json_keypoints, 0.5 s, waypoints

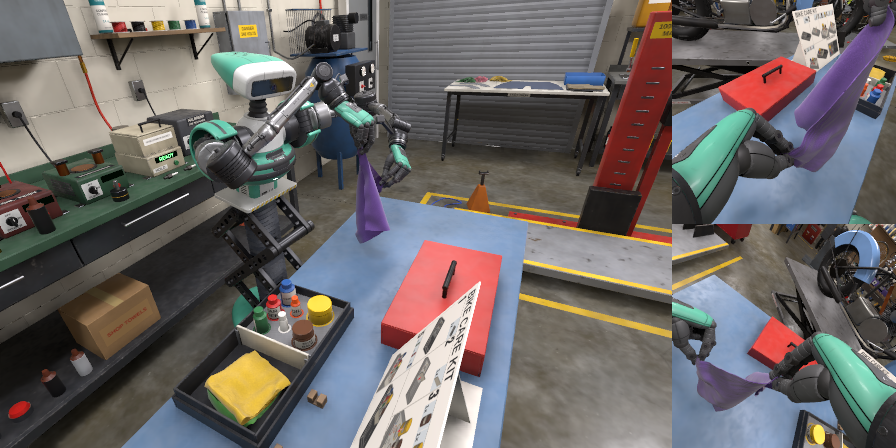R 510 -54 351, 0 4 -100, 99 14 1, 0, tips 17 40 125, 27 48 125, 7 49 125, -10 43 56, -22 42 51. L 510 81 194, -31 -53 -79, -89 46 4, 0, tips 14 -41 125, 25 -46 124, 7 -48 125, -10 -43 56, -22 -42 51. Base. Camera 1011 -894 663, -51 70 -49, 83 56 -5
{"right": {"points": [509.8, -59.1, 470.5, 499.9, -55.7, 350.6, 519.7, -52.9, 350.7], "thumb": [16.6, 39.9, 125.3], "index": [26.8, 48.1, 124.9], "middle": [6.8, 48.9, 125.2], "ring": [-10.0, 42.8, 56.0], "little": [-21.8, 41.9, 50.7]}, "left": {"points": [547.3, 144.7, 288.9, 500.9, 85.6, 194.8, 518.7, 76.4, 193.9], "thumb": [14.1, -41.1, 124.9], "index": [24.7, -45.9, 124.3], "middle": [6.6, -47.8, 125.4], "ring": [-10.0, -42.9, 55.9], "little": [-21.8, -41.6, 51.0]}, "base": [0.0, 0.0, 0.000]}

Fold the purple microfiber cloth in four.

{"right": {"points": [527.4, -98.0, 450.8, 517.6, -90.3, 331.0, 537.5, -88.1, 331.2], "thumb": [19.0, 71.2, 110.8], "index": [18.9, 34.9, 118.3], "middle": [4.4, 34.9, 117.3], "ring": [-10.2, 43.1, 55.8], "little": [-21.2, 41.1, 51.3]}, "left": {"points": [549.4, 134.1, 329.4, 517.4, 87.8, 222.9, 536.8, 81.3, 221.9], "thumb": [18.7, -72.2, 110.0], "index": [18.7, -33.0, 117.6], "middle": [4.1, -33.4, 116.5], "ring": [-10.1, -43.2, 55.8], "little": [-21.4, -41.6, 50.9]}, "base": [0.1, -0.1, 0.000]}
